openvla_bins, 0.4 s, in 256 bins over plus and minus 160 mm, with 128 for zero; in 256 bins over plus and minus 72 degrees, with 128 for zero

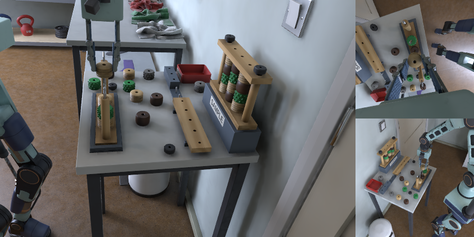R -197 -149 796, -11 82 57, -97 3 -23, 41. Camera 541, 11 -82 -57

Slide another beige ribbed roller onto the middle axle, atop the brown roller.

122 170 157 128 128 128 55
